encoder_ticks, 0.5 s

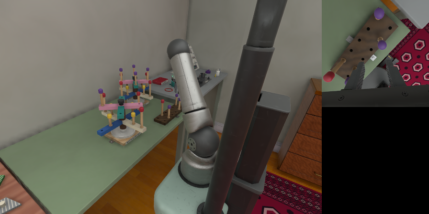R joints 29 38 -38 81 24 69 -25, 389 -470 179, 1 -1 -100, -70 -71 0, 41. Torso joints 464. Base. Camera -98 526 618, 48 -75 -46, -83 -55 4
2383,2475,1620,2969,2316,2830,1765,41,464,0,0,2048

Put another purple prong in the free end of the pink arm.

2430,2544,1642,2916,2338,2823,1747,41,464,0,0,2048
